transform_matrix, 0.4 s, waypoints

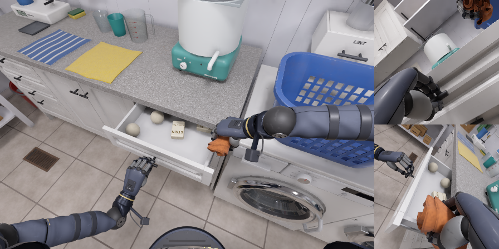R 421 -120 199, 0 0 -100, 56 83 0, 20, tips 15 28 125, 21 63 126, 4 63 125, -13 58 122, -28 59 109. L 426 145 33, 82 -37 -44, -40 18 -90, 3, tips 15 -41 124, 21 -60 125, 3 -58 125, -12 -60 122, -27 -56 109. Base. Head 0 54. Camera 124 -1 726, 59 0 -81, 0 -100 0
right matrix: -0.828 0.560 0.005 0.421 0.560 0.828 0.000 -0.120 -0.004 0.003 -1.000 0.199; gripper: 0.020; thumb: 0.015 0.028 0.125; index: 0.021 0.063 0.126; middle: 0.004 0.063 0.125; ring: -0.013 0.058 0.122; little: -0.028 0.059 0.109
left matrix: -0.409 -0.400 0.820 0.426 -0.913 0.183 -0.365 0.145 -0.004 -0.898 -0.440 0.033; gripper: 0.003; thumb: 0.015 -0.041 0.124; index: 0.021 -0.060 0.125; middle: 0.003 -0.058 0.125; ring: -0.012 -0.060 0.122; little: -0.027 -0.056 0.109
base: 0.000 0.000 0.000
head: -0.001 0.941

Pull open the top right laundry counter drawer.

right matrix: -0.827 0.561 0.004 0.420 0.561 0.827 0.000 -0.120 -0.003 0.002 -1.000 0.200; gripper: 0.017; thumb: 0.015 0.030 0.124; index: 0.021 0.062 0.125; middle: 0.004 0.063 0.124; ring: -0.013 0.059 0.121; little: -0.027 0.060 0.109
left matrix: -0.406 -0.406 0.819 0.393 -0.914 0.178 -0.365 0.161 0.002 -0.896 -0.443 0.034; gripper: 0.000; thumb: 0.019 -0.069 0.109; index: 0.020 -0.045 0.119; middle: 0.005 -0.050 0.121; ring: -0.012 -0.055 0.120
base: 0.000 0.000 0.001
